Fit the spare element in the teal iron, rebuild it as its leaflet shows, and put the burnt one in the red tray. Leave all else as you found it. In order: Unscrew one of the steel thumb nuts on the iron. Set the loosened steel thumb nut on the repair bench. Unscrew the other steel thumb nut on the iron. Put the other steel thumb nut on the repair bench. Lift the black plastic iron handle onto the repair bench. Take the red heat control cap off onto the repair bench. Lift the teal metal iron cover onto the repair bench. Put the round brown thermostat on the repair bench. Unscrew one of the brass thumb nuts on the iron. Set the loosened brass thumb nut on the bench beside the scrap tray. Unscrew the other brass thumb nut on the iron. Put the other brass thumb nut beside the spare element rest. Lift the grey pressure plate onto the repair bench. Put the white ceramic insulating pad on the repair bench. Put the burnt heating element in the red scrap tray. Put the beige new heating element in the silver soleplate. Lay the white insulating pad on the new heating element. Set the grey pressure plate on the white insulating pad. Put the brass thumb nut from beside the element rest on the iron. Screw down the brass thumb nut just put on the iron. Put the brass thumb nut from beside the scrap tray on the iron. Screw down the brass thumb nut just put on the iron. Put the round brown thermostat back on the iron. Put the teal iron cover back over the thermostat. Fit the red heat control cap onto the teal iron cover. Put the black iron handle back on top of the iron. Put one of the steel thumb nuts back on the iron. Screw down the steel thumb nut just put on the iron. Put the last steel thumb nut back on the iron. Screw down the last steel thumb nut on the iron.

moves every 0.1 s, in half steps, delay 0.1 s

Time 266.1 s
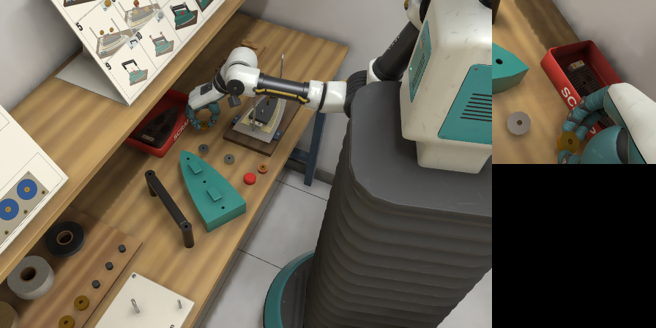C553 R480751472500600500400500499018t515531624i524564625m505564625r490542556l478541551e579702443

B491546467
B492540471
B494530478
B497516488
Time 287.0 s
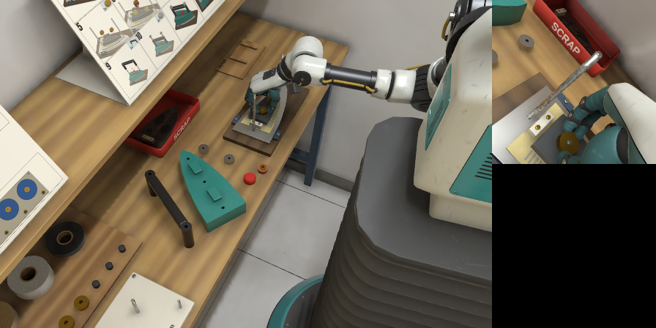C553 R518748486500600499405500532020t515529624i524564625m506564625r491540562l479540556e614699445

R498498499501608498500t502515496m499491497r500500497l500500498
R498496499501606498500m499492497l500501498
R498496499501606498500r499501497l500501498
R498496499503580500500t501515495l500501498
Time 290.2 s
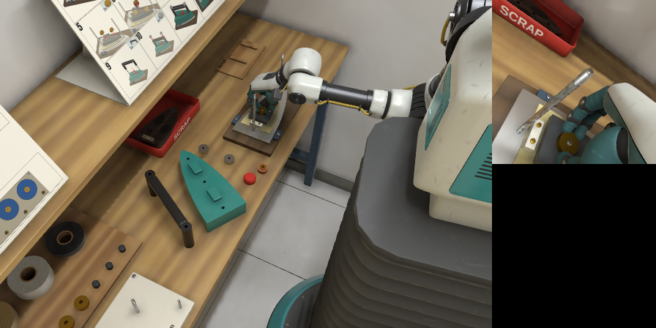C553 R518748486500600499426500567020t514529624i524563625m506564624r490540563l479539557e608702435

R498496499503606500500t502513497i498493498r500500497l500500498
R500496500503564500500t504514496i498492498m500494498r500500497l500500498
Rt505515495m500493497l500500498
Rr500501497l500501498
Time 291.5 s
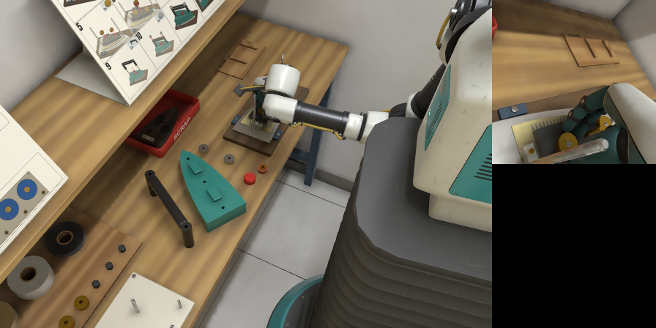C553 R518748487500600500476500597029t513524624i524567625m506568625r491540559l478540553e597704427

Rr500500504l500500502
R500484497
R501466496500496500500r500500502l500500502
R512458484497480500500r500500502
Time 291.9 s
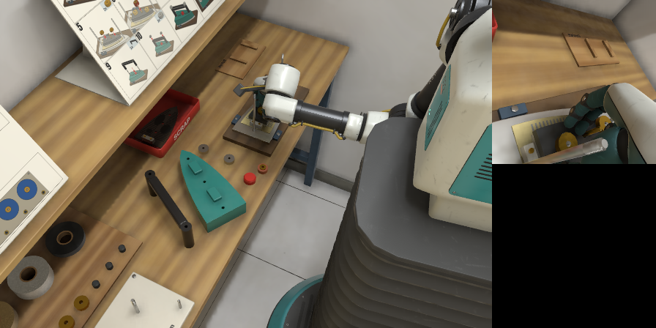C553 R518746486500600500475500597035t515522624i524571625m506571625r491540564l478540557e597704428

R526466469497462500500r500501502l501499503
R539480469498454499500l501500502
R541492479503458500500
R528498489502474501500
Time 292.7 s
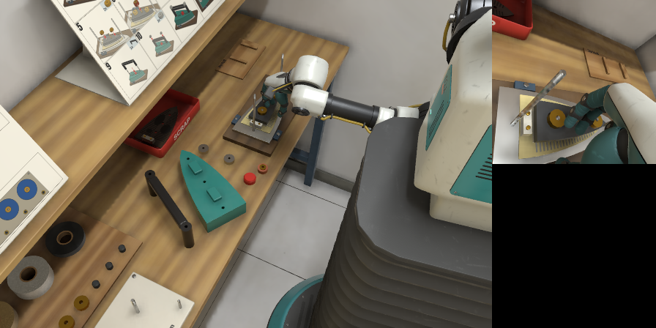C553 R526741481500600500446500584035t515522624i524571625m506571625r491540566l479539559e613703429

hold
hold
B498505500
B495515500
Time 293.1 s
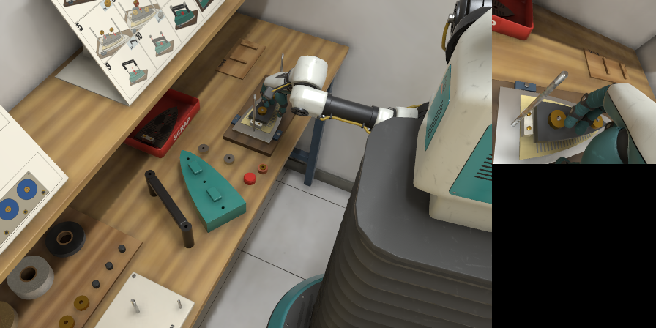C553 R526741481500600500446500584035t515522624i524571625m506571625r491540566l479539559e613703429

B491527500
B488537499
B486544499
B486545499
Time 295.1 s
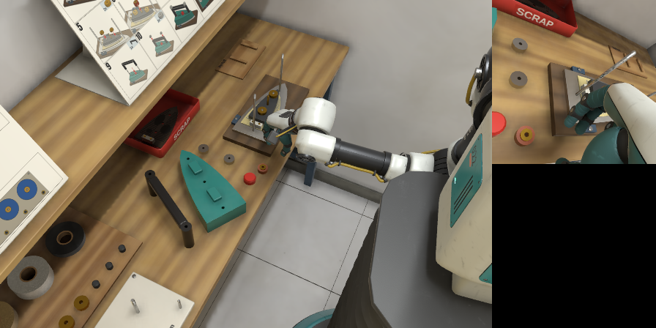C553 R526743447500600500441500581038t515520624i524574625m506574625r491540566l479539559e614703395

R460544487500468500500
R464540488500470500500
R472530491500476500500
R485516493500486500500
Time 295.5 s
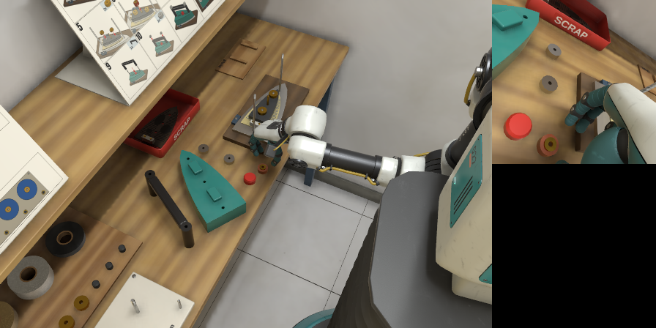C553 R520751445500600500427500569040t514519624i524574625m506574625r491540566l479539559e610704395

hold
hold
hold
R500516497
R500532497
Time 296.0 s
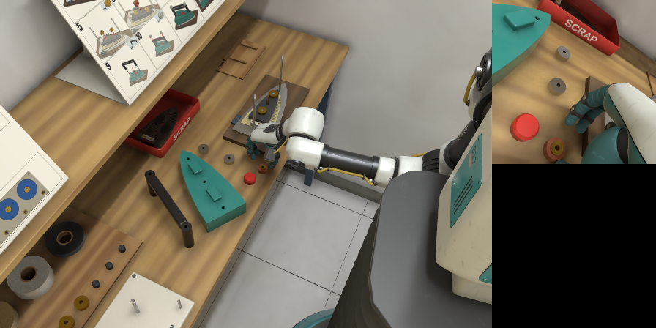C553 R518753445500600500424500566040t514519624i524574625m506574625r491540566l479539559e609704395

R500538497
R500528497
R500516497
hold
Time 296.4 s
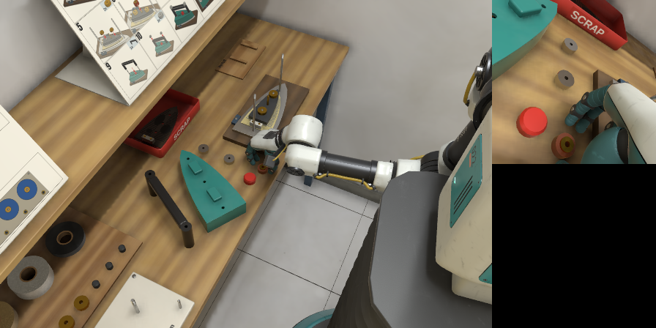C553 R518760444500600500424500566040t514519624i524574625m506574625r491540566l479539559e608704394

hold
hold
Rt501512500i500488500m500489500
hold
Rt500512500i500487500m500489500
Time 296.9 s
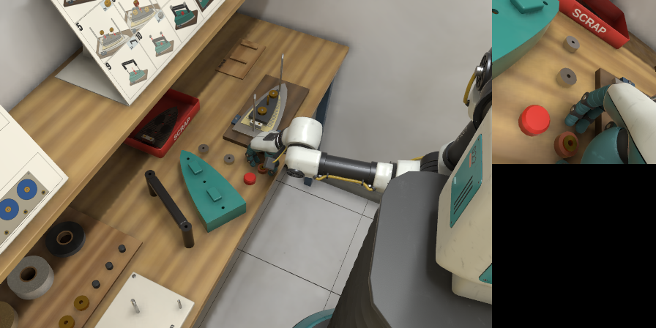C553 R518760444500600500424500566036t515521624i524572626m506572625r491540566l479539559e608704394

Rt500507500i500496499m500490500
Rt500505498i499496498m500499499r500500499
Rt502512496i498494498m500498498r500500497l500500497
hold
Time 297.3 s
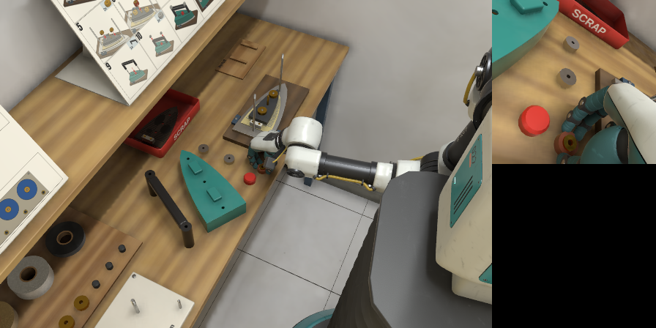C553 R518760444500600500425500566021t515528625i524564625m506564626r491541566l479540559e608704394

Rt502513496i499493498m500495498r499500497
R498494499t501511497i499491498r499500497l501501498
R498486499l501501498
R498474499r500500497l501501498
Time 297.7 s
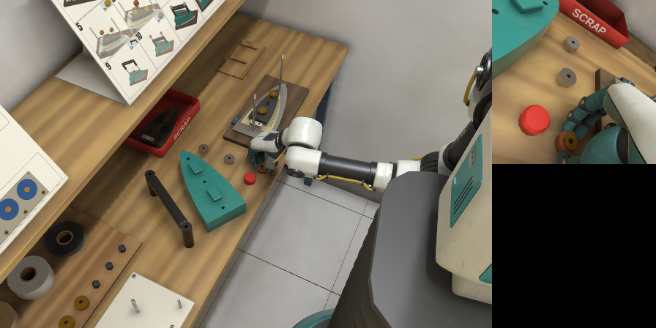C553 R518760444500600500425500566020t515529624i524564626m506564625r490540562l479540556e608704394

R500466500l500500498
R501468498r500501497l500500498
hold
R500492497r500501497l500501498
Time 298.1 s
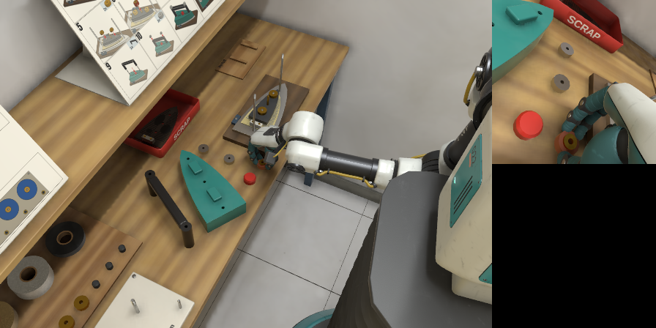C553 R518755445500600500425500566020t515529624i524564626m506564625r490541559l479541554e609704394

R498496499
hold
Rt502511497r500501499l500501499
hold
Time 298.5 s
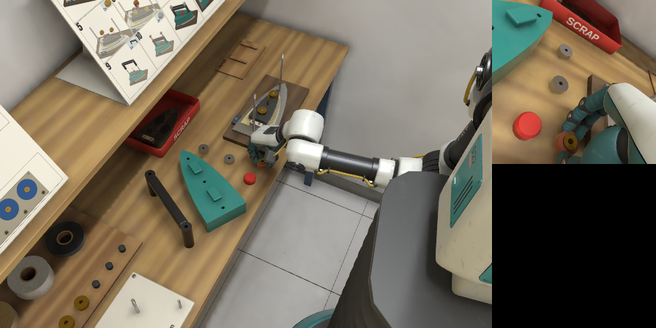C553 R518754444500600500425500566020t515529624i524564626m506564625r490541557l478541552e609704394

R503492512500498500500
R512484534500494500500
R521472561500490500500
R530464583500488500500
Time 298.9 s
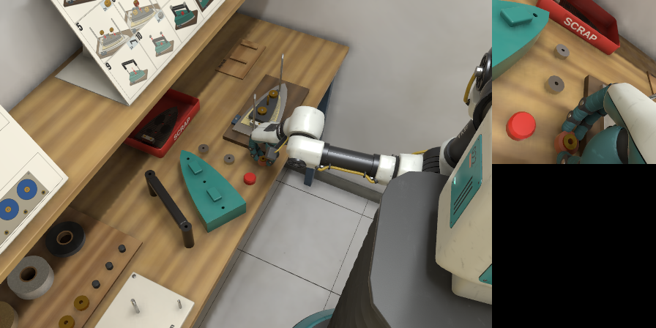C553 R519753447500600500423500564020t515529624i524564626m506564625r490542556l478542551e610703398

R532458597500486500500
R528456602500484503500
R515454602500484503500
R502456602500486500500
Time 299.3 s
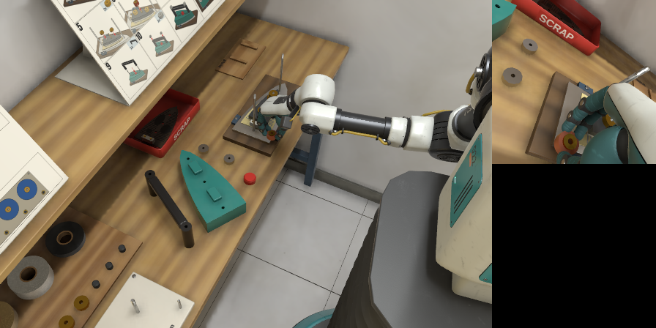C553 R526745468499600500417499555020t515529624i524564626m506564625r490542556l478542551e620691424

R490458603500486500500r500501500
R481464601501486498500t501513496i498491497
R480476585501488498500t501515496i498490497m500494498
R486492557500490500500t502517495
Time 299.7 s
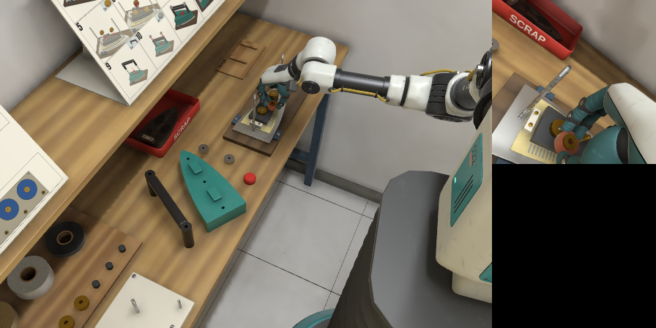C553 R524738489500600500412500547020t515529624i524564626m506564625r490543556l478542551e613683437

R493502530
R497502510
Rt502514496i499491497m499495498
Rt501511497i499492497m499496498
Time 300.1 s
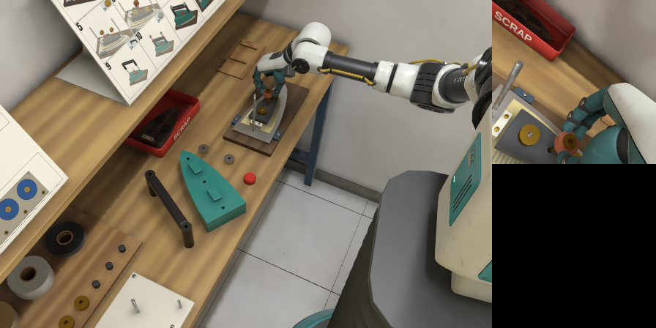C553 R522738495500600499410500544020t515529624i524564626m507563625r490543556l478542551e609682438

hold
hold
R502502497
R502508497
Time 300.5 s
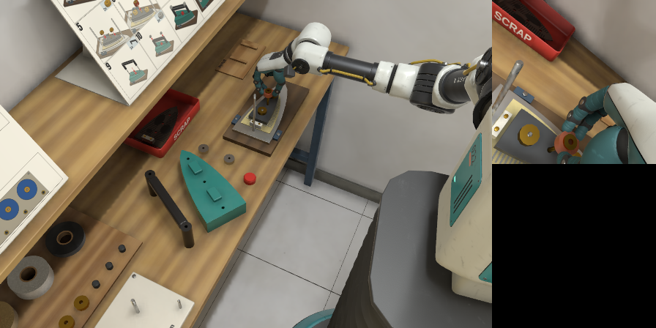C553 R522738495500600500410500544020t515529624i524564625m506563624r490543556l478542551e609682438

R501514496
R500514497
R500522497
R500528497
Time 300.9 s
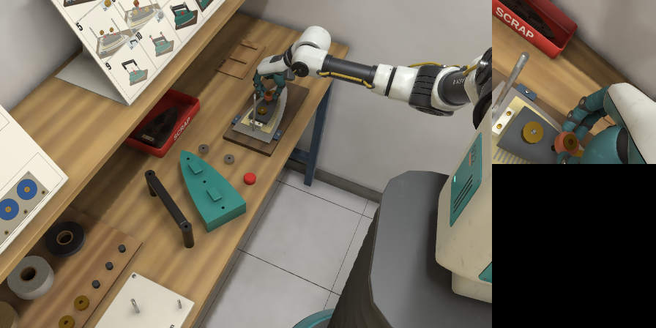C553 R522742495500600500410500544020t515529624i524564625m506563624r490543556l478542551e608683437

R500530497
R500524497
R500514497
hold
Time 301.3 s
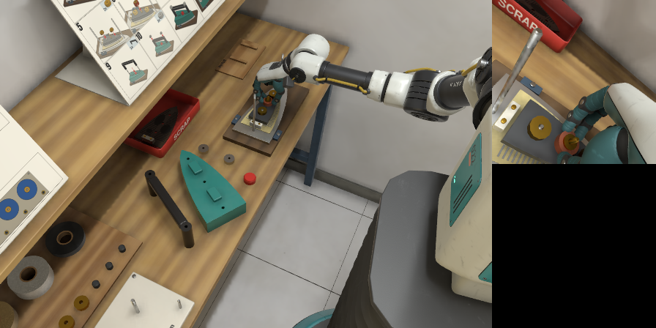C553 R522748495500600499410500544020t515529624i524564625m506563624r490543556l478542551e605685435

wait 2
Rt501506499i499496500m500498500
Rt500499500i500499500m500499500
Rt500498500i500502500m500502500
Rt500496500i500504500m500504500
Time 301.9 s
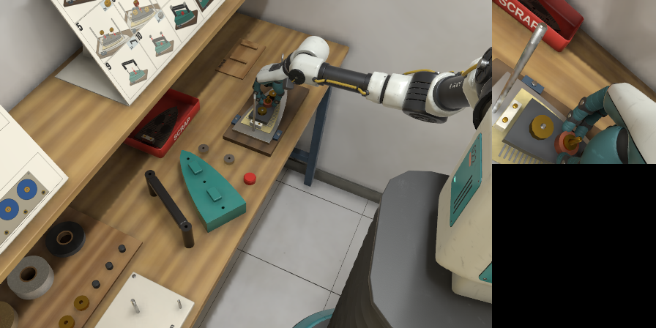C553 R522748495500600500410500544023t515527624i524564626m506564625r490543556l478542551e605685435

Rt500490500i500512500m500512500r500499502l500499501
Rt500478500i500523500m500523501r500500504l501498504
Rt500469500i501535499m500531500r500499504l500499503
Rt500471499i499534497m500531500r500497504l501498505
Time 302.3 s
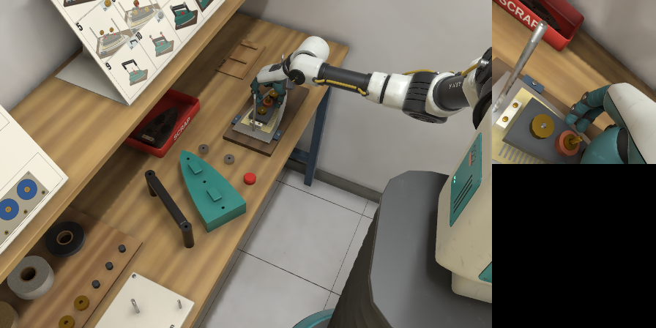C553 R522748495500600500410500544066t515507625i525588626m506586626r490542560l478541554e605685434

Rt500481498i499519497r500498504l500500503
Ri499505499r500498504l500500503
Rr500500502l500500502
Rr500500502
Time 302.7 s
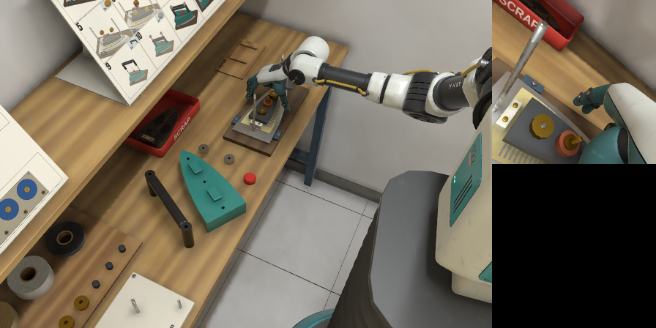C553 R522748495500600500410500544096t515488623i524607624m506606625r490540564l478540558e605685434

R501486498500498500500r500501502l501499502
R500466497r500500502
R492448484503490500500
R476444459506478499500
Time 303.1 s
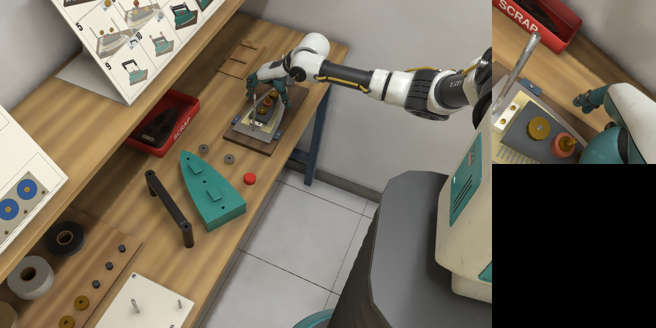C553 R522743494500600500409500542096t515488623i524606624m506606625r490540566l479539560e607684436

R458446436506466499500
R446454419504462498500
R437462407501460498500
R436472399501460498500
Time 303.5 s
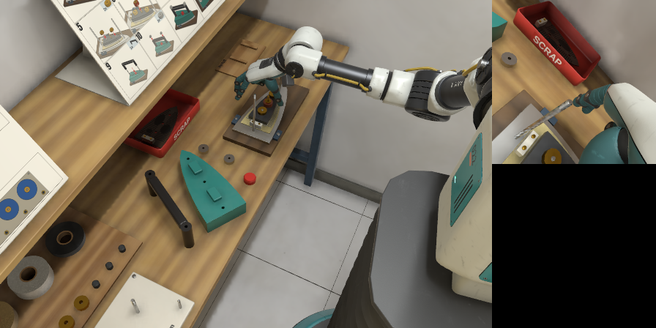C553 R512734480500600504402500518096t515488623i524606624m506606625r490540566l479539560e604686434

R441488400501460498500
R445504398500460500500
R446516399498462499500
R448522397498462499500
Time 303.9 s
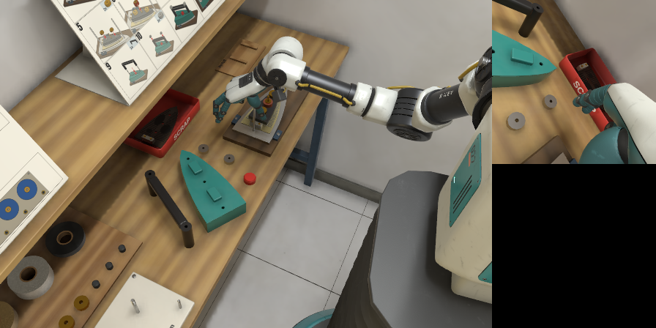C553 R500735460500600504400500491096t515488623i524606624m506606625r490540566l479539560e594692424

R446526399497460500500
R446528399497460500500
R448530400496460499500
R447530402496462499500
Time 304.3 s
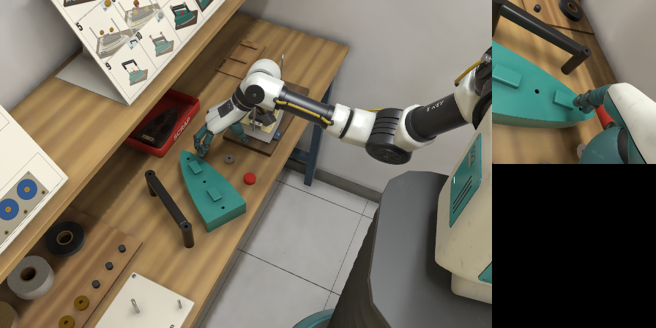C553 R490741440500600502407501464096t515488623i524606624m506606625r490540566l479539560e581695412

R454526412496466499500
R463522427497472500500
R478512453500482500500
R491504478500492500500
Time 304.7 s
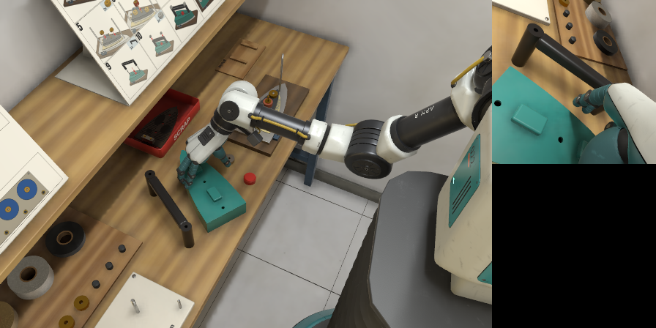C553 R482746426500600500416500446096t515488623i524606624m506606625r490540566l479539560e570693404

hold
hold
hold
hold
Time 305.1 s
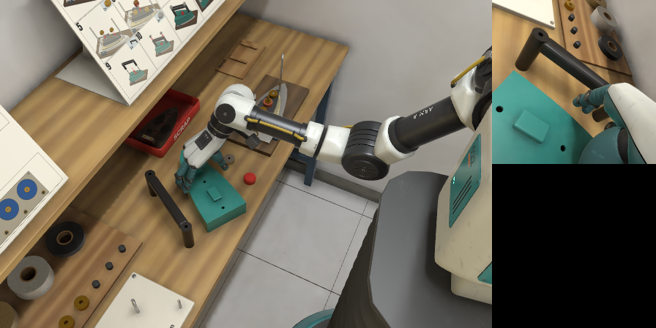C553 R481746425500600500416500446096t515488623i524606624m506606625r490540566l479539560e570693403

hold
R501516498
R501532498
R501538498
R501528498
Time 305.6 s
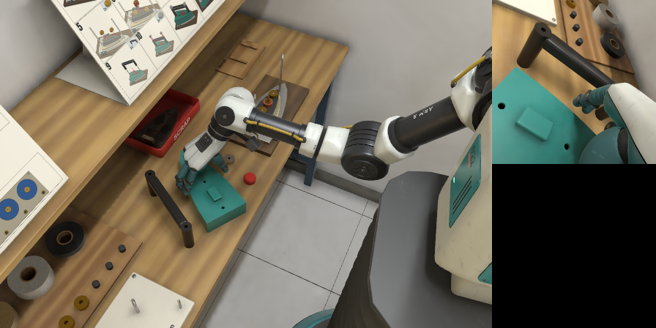C553 R481751425500600500416500446096t515488623i524606624m506606625r490540566l479539560e569693403

R501516498
hold
hold
hold
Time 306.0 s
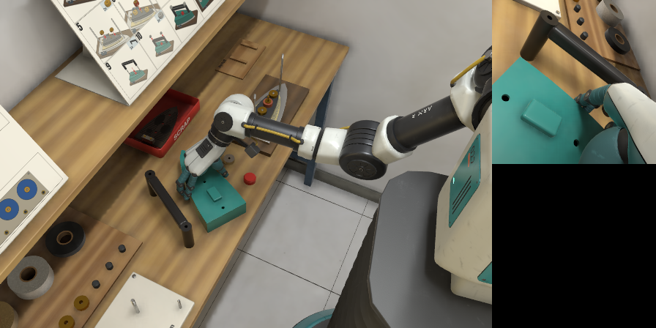C553 R481754425500600500416500446096t515488623i524607624m506606625r490540566l479539560e568692403

Ri500499500
Rt500505501m501494500
Rt500512501m501488500
Rm500488500
Rt501496499m500489500
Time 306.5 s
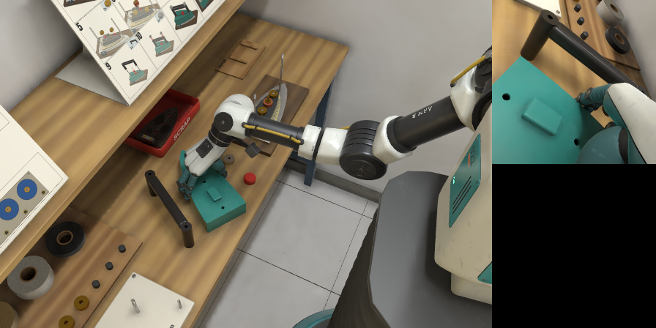C553 R481754425500600500416500446093t514494624i524606624m507599625r490540566l479539560e569692403

Rt501510503i500488503m500495501r500501499l500500499
Rt500525504i499483504m500490501r500500497l500500497
R501494498t500540502i499480503m500488500
R500488497i499483503r500500497
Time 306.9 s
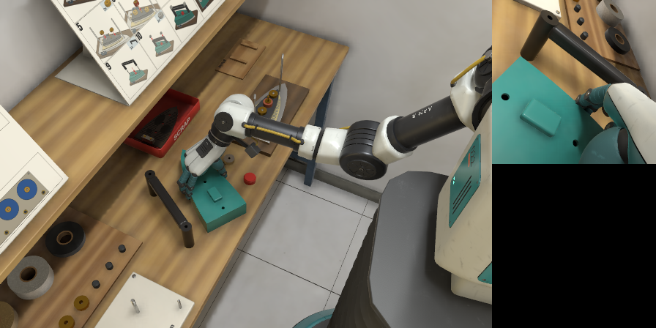C553 R481754425500600500416500446091t515493624i524601625m506597626r491540564l479539558e569692403

R500480497t501536501i499482503m500485499r500500497l501501498
R500468497m500484499l501501498
R501464498t502533501i499480503r500500497l501501498
R501470498r500500497l500500498
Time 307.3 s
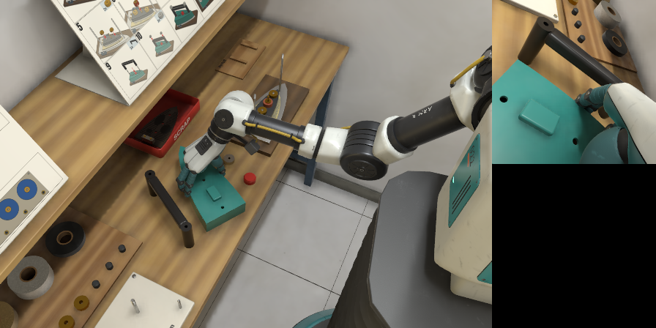C553 R481750425500600500416500446090t514496625i524602625m507598626r491540561l479540555e569693403

hold
Ri499481503m499483499r499501497l500500498
R501496498
hold
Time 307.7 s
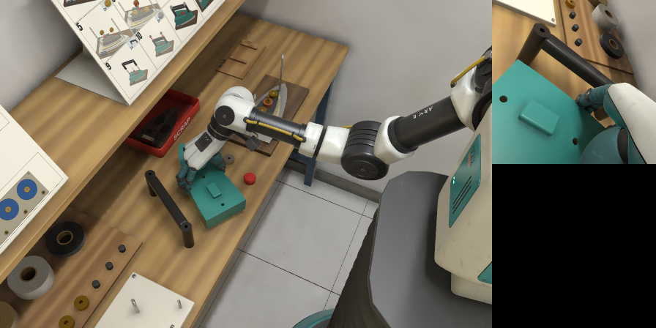C553 R481748425500600500416500446089t514496625i524602625m506598626r490540558l479540553e569693403

R507486508498502499500r500501499l500501499
R513468525495510496500
R520450543492518497500
R526438555492522497500r500501499l500501499
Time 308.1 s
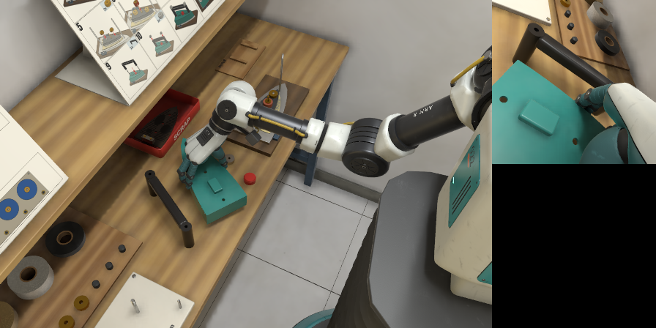C553 R483744430502600497413500451089t514496625i524602625m506598626r490541557l478541552e572693407

R530432563494524498500
R530428566497526498500
R530430563497528498500
R532428564498528499500
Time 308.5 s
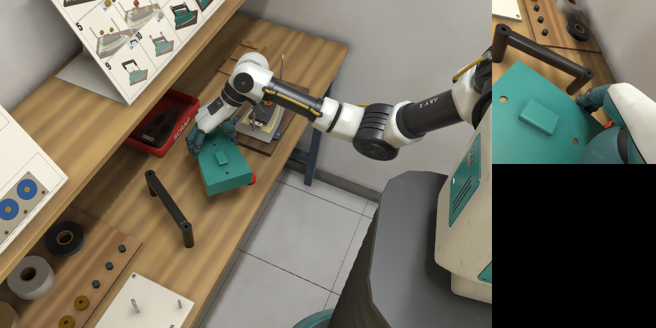C553 R489731443502600494405500467089t514496625i524602625m506598626r490542556l478542551e579691418

R532430564500526500500
R533430565501526498500
R532432564501526498500
R535434567501528498500
